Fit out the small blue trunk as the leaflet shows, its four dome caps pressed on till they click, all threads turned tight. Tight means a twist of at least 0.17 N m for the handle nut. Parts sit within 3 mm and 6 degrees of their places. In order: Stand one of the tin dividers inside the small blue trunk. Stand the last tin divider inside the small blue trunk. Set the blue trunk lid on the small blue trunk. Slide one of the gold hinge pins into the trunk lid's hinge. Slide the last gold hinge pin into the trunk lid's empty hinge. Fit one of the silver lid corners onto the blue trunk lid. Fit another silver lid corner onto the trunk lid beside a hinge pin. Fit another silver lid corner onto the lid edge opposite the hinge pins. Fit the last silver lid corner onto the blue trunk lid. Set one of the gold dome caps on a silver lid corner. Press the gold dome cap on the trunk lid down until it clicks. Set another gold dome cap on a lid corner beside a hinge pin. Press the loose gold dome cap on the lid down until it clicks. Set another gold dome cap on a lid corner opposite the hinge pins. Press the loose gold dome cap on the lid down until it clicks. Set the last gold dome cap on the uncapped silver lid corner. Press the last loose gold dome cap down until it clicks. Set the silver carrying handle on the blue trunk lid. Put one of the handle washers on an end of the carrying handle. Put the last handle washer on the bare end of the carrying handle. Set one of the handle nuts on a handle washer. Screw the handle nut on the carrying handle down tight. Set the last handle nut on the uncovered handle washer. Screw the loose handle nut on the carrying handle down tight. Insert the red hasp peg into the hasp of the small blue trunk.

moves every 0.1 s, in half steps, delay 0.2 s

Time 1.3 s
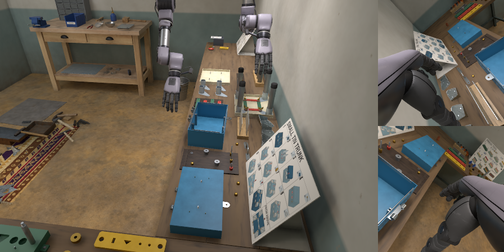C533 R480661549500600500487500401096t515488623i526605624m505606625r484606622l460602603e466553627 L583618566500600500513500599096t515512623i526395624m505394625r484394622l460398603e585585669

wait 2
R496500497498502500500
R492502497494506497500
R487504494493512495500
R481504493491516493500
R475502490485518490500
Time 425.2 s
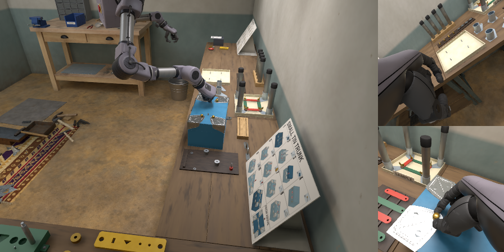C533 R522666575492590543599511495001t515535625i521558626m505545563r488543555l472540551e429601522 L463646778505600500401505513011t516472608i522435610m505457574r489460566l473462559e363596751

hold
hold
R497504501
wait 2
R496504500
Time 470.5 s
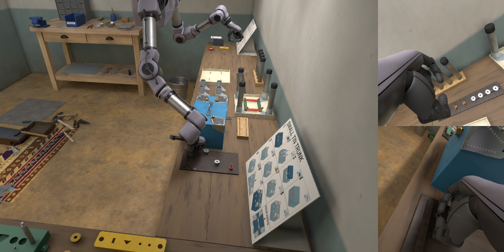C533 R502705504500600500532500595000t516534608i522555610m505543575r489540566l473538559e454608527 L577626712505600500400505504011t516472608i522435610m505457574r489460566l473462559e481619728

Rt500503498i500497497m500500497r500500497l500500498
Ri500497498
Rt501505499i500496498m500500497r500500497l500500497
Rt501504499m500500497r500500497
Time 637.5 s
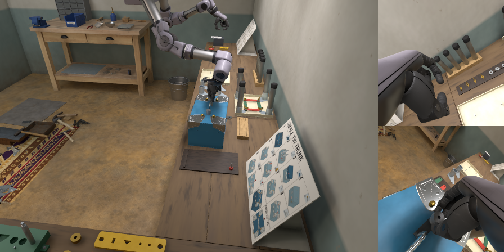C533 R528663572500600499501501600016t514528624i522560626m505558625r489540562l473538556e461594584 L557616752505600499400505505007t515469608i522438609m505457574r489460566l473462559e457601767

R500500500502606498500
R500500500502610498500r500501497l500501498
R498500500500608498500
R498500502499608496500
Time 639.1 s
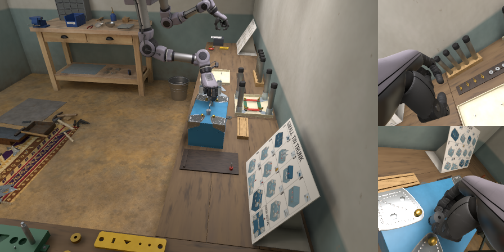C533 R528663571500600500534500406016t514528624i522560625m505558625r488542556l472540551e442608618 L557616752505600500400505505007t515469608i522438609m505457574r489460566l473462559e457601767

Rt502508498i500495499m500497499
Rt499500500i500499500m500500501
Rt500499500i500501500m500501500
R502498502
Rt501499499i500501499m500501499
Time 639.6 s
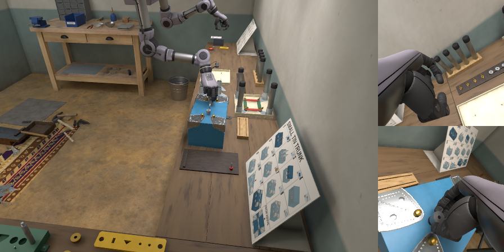C533 R528663571499600499534500406018t514527624i522561626m505559626r488542556l472541551e442608618 L557616752505600500400505505007t515469608i522438609m505457574r489460566l473462559e457601767

Rt500499500
Rt500495500i500505500m500505500
Ri501507500m500509499r500498505l500498504
Rt500498500m500509500r500498506l500499504
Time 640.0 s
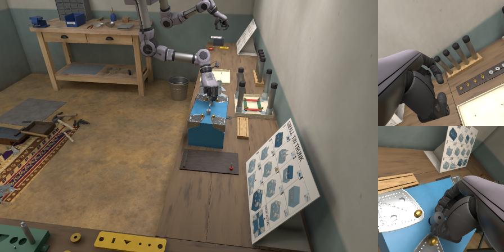C533 R528663571499600500534500406022t514525624i522563625m505561625r488542556l472541551e442608618 L557616752505600500400505505007t515469608i522438609m505457574r489460566l473462559e457601767

R500500500t501501500m500504500r500498506l500499504
Rt501503500r500500505l500499504
Rr500500504l500499504
R500498500l500499503
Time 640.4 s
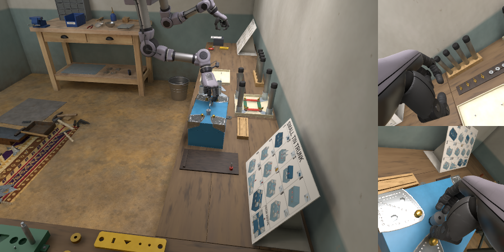C533 R528663571499600500534500406032t515523624i522569625m505570625r489540563l473539555e442608618 L557616752505600500400505505007t515469608i522438609m505457574r489460566l473462559e457601767

Rl500499502
R500500500500488500500
R500500500500468500500
R498500500500440500500
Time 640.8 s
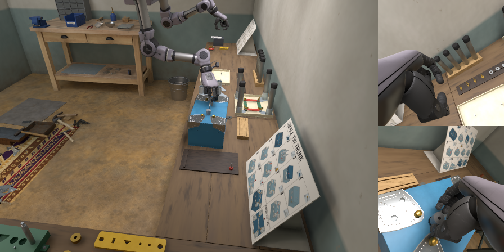C533 R529662571499600500535500406030t515525624i522569625m505569625r489540566l473538559e441608618 L557616752505600500400505505007t515469608i522438609m505457574r489460566l473462559e457601767

R500500500500412500500
R500500502502398500500
R500498502502394500500
R500498500502392498500
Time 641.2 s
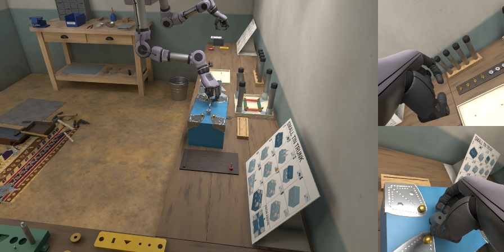C533 R528663572499600499576500435030t515525624i522569625m505569625r489540566l473537559e431607610 L557616752505600500400505505007t515469608i522438609m505457574r489460566l473462559e457601767

R498498500502392498500
R498498500502392500500
R500498502502392500500
R500498500502394500500
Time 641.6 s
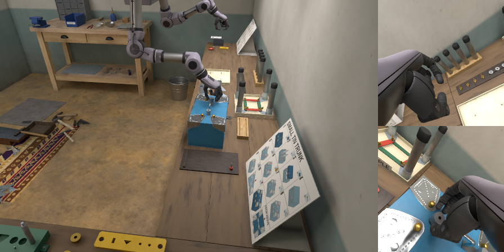C533 R528663572499600498599501510030t515525624i522569625m505569625r489540566l473537559e429602590 L557616752505600500400505505007t515469608i522438609m505457574r489460566l473462559e457601767

R498498500504394499500
R500498500504390501500
R500496498502392502500
R500498500502392502500
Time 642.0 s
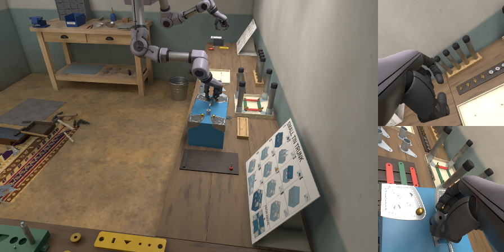C533 R528663572501600499562501579030t515525624i522569625m505569625r489540566l473537559e445597581 L557616752505600500400505505007t515469608i522438609m505457574r489460566l473462559e457601767

R498498500500392502500
R500498502500392502500
R500498500500392502500
R500498502499404504500
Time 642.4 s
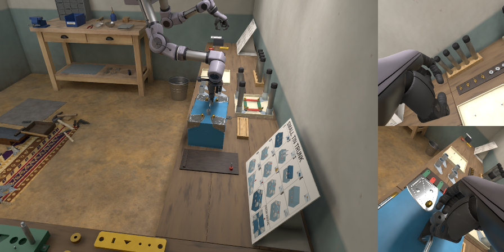C533 R528663572502600500486501599030t515525624i522569625m505569625r489540566l473537559e470591586 L557616752505600500400505505007t515469608i522438609m505457574r489460566l473462559e457601767

R498500502499426504500
R498500502499452504500
R500498500498480502500
hold
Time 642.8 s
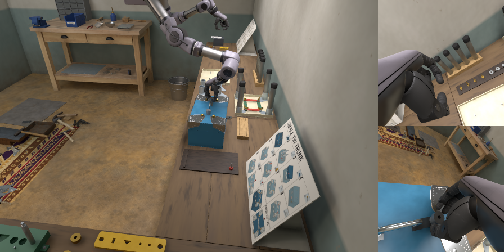C533 R528663572501600501430500571030t515525624i522569625m505569625r489540566l473537559e485586594 L557616752505600500400505505007t515469608i522438609m505457574r489460566l473462559e457601767

hold
hold
R500502498t500502500i500497500m500497500
Rt500504500i500496500m500496500
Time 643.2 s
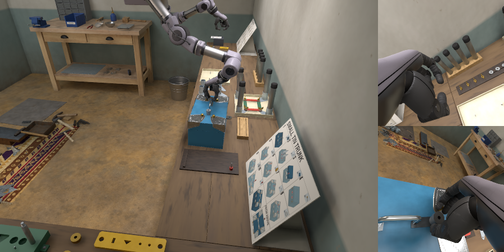C533 R528663572501600501427500568030t515525624i522569625m505569625r489540566l473537559e485586595 L557616752505600500400505505007t515469608i522438609m505457574r489460566l473462559e457601767

Ri500496500m500496500
Rt500501500i500496500m500496500
Rt500498500i500496500m500496500
Ri500496500m500496500
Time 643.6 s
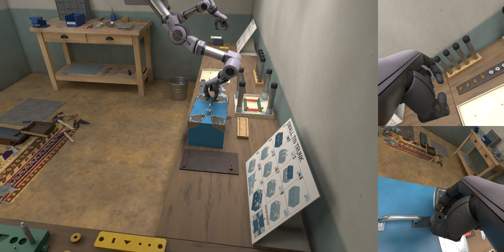C533 R528663572501600501427500568023t515527624i522565625m505564625r489540566l473537559e485585595 L557616752505600500400505505007t515469608i522438609m505457574r489460566l473462559e457601767

Rt500499500i500496500m500496500
R500500500500502500500i500496500m500496500
R500500500500522500500m500501500
R500500498500546500500t500507499i500498499m500498499l500500499
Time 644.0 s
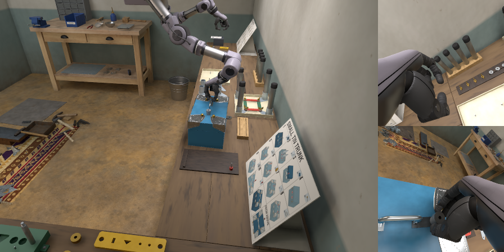C533 R527663572500600501427500568021t515525624i522561625m505560625r489540566l473537559e485585595 L557616752505600500400505505007t515469608i522438609m505457574r489460566l473462559e457601767

R500502498498574498500t501513497i500495498m500495497r500500497l500500498
R502502500498596498500t501517495i499492497m500492496l500500497
R500500500502606498500m500491496r500500497
R500500500502608498500t502514496r500500497l500500498
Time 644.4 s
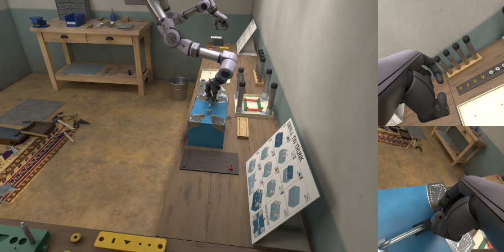C533 R527663572501600498470502596017t515529624i522560625m505561625r489540564l473537558e473591588 L557616752505600500400505505007t515469608i522438609m505457574r489460566l473462559e457601767

R500500500502608498500l500500498
R500500500502608498500r500500497l500500498
R500500500502610498500r500501497l500500498
R500500500500608498500
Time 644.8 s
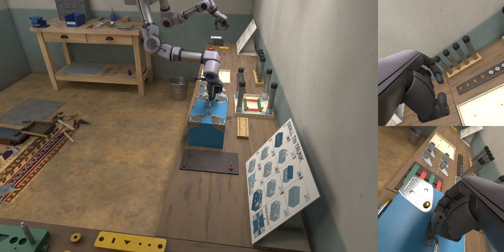C533 R528663572500600498548501588017t515529624i522560625m505561625r489540560l473537555e447596581 L557616752505600499400505505007t515469608i522438609m505457574r489460566l473462559e457601767

R500500500500610498500r500501497l500501498
R500500500499608496500
R500500500499608496500
R500500500498610498500r500501499l500501499
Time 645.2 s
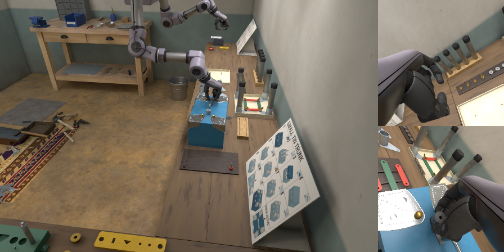C533 R528663572499600499596501527017t515529624i522560625m505561625r488542557l473538553e430601588 L557616752505600500400505505007t515469608i522438609m505457574r489460566l473462559e457601767

R500500500498608500500
R500500500498610500500
R498500500498610500500r500501500l500501499
R498500500496606501500
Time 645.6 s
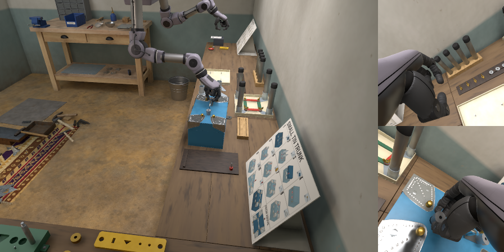C533 R528663572499600500586501449017t515529624i522560625m505561625r488542556l473539552e430607608 L557616752505600500400505505007t515469608i522438609m505457574r489460566l473462559e457601767

R498500500496584501500
R498500502498564500500
R498500502498536500500
hold
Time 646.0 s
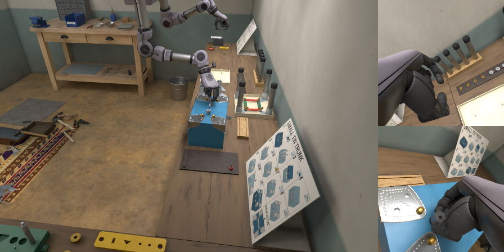C533 R528663571499600500538500407017t515529624i522561625m505561625r488543556l472540551e441608618 L557616752505600500400505505007t515469608i522438609m505457574r489460566l473462559e457601767

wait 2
R500498502t501507498i500495498m500496498
Rt500501500i500500501m500499500
Rt500499500i500501500m500501500
R500496500
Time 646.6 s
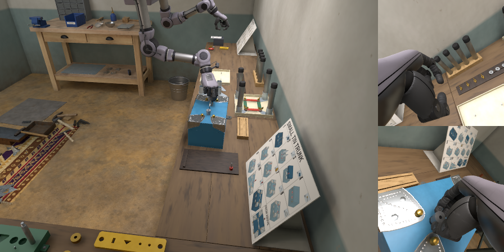C533 R528663572499600499534499406018t515529624i522562626m505562625r488543556l472540551e442608619 L557616752505600500400505505007t515469608i522438609m505457574r489460566l473462559e457601767

Rt500499500i500501499m500500499
R500498500500496500500t500499500m500500499
R500500502500478500500t500496500i500504500m500504500
R498500502500454500500m500504500
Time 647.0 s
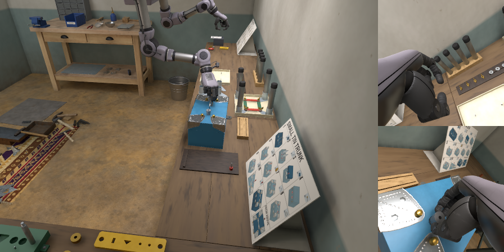C533 R528663572499600499535499406021t515527624i522563625m505563625r488543556l472540551e442608619 L557616752505600500400505505007t515469608i522438609m505457574r489460566l473462559e457601767

R496502501500426502500t500498500
R498500500500404500500i500503500m500503500r500498504l500499504
R500498500502394500500t500501500m500502500r500499505
R500498500502394500500r500499505l500499505
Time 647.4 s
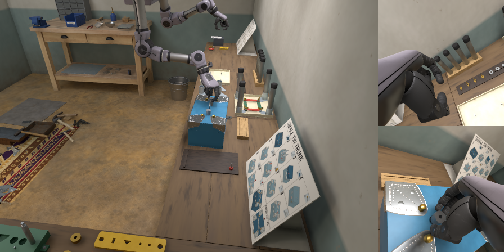C533 R528663572499600498577500436028t515524624i522567625m505568625r488543557l472540552e432608612 L557616752505600500400505505007t515469608i522438609m505457574r489460566l473462559e457601767

R500498498502392500500r500499505l500499504
R498498500502392500500r500499505l500499504
R498498500502392500500r500499504
R500498500502392500500r500499502
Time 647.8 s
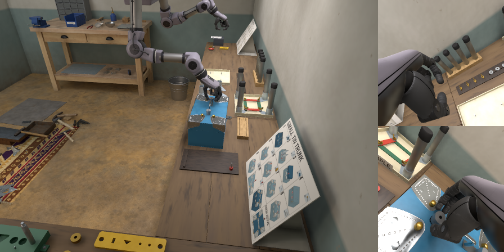C533 R528663572499600497599501510029t515525624i522569625m505569625r489541564l473538558e428603593 L557616752505600500400505505007t515469608i522438609m505457574r489460566l473462559e457601767

R500498498504394499500
R500498498504390501500
R500498498502390502500
R500498500502392502500
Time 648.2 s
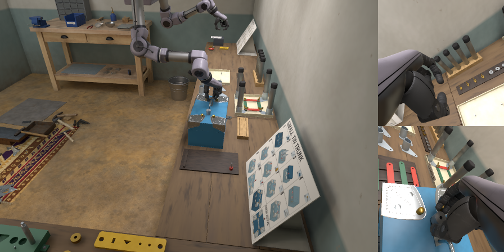C533 R528663572501600498561501579029t515525624i522569625m505569625r489540566l473538559e442597581 L557616752505600500400505505007t515469608i522438609m505457574r489460566l473462559e457601767

R500498500502392502500
R500498498501392504500
R500498500499394504500
R500498502499394504500
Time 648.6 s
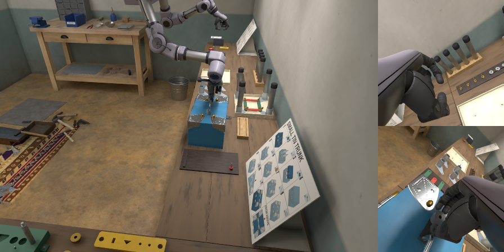C533 R527663571502600499485501599029t515525624i522569625m505569625r489540566l473538559e467592585 L557616752505600500400505505007t515469608i522438609m505457574r489460566l473462559e457601767

R500498502501412504500
R500500502501436504500
R498500500498466502500
hold
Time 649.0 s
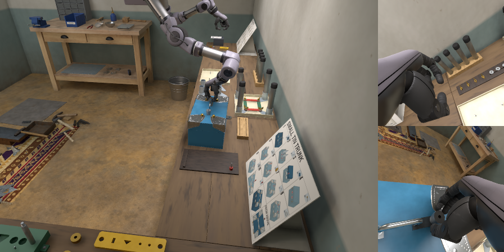C533 R528663572501600502429500571029t515525624i522569625m505569625r489540566l473538559e485585594 L557616752505600500400505505007t515469608i522438609m505457574r489460566l473462559e457601767

R498500498498498502500
hold
hold
Ri500498500m500499500
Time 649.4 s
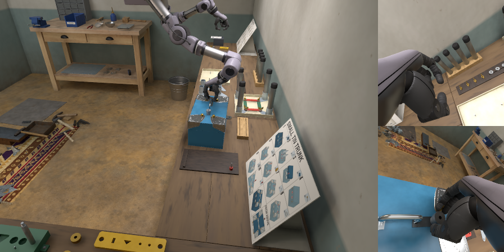C533 R528663572501600501425500566029t515525624i522569625m505569625r489540566l473538559e486585595 L557616752505600500400505505007t515469608i522438609m505457574r489460566l473462559e457601767

R500498502t500503500i500495500m500495500
hold
Rt500503501i500495500m500495500
Rt500498500i500495500m500495500
Ri500495500m500495500
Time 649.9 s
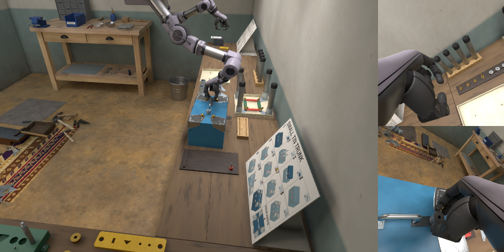C533 R528663572501600501425500566023t515527624i522564625m505565625r489540566l473538559e486585595 L557616752505600500400505505007t515469608i522438609m505457574r489460566l473462559e457601767

Ri500499500m500495500
R500500500500504500500m500495500
R500500500500522500500t500501500i500498499m500500499
R500500500500546500500t500507499i500495498m500498498r500500499
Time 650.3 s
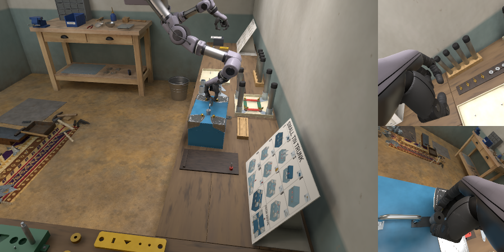C533 R527663572500600501426500567021t515525624i522561626m505559626r489540566l473538559e485585595 L557616752505600500400505505007t515469608i522438609m505457574r489460566l473462559e457601767

R500500498500576498500t501512498i499493498m500496498r500500497l500500497
R502500500500596498500t502515497i499492498m500493497
R500500500500606500500t502515496i499491497m500492496r500500497
R500500500502610500500t502515496i499490497m500491496r500500497l500500498
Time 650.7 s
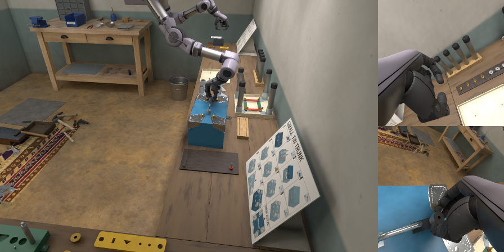C533 R528663572501600499460501591018t514527624i522560625m505559625r489540564l473538557e473591588 L557616752505600500400505505007t515469608i522438609m505457574r489460566l473462559e457601767

R500500500502608498500m500492497l500500498
R500500500502608498500i499491497r500500497l500500498
R500500500502610498500l500501498
R500500500500608498500t503516496r500501497l500501498
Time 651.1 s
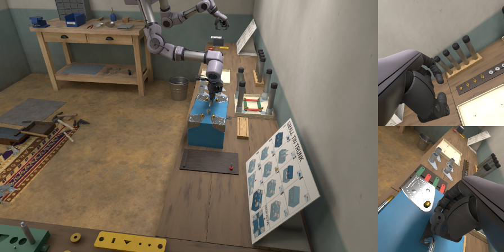C533 R528663572500600498538502592017t514527624i522560625m505559625r489540561l473538555e448596581 L557616752505600499400505505007t515469608i522438609m505457574r489460566l473462559e457601767

R498502500499608496500
R500502502499610496500r500501498l500501498
R500500502500610498500
R500500502500608498500
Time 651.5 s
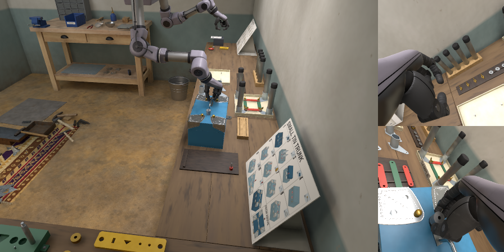C533 R528663572499600499593501536017t514527624i522560625m505559625r488541557l473539552e430601589 L557616752505600499400505505007t515469608i522438609m505457574r489460566l473462559e457601767

R500500502498608498500r500502499l500501499
R500502502498608498500
R500502502498608500500
R498500502498606500500
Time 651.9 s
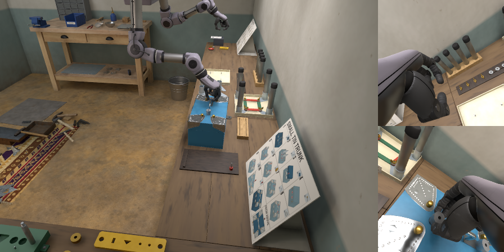C533 R528663572499600500591501458017t515528624i522559625m505559625r488542556l472540551e430607608 L557616752505600500400505505007t515469608i522438609m505457574r489460566l473462559e457601767

R500500502498586500500
R500500502498562500500
R501500504498534500500
hold
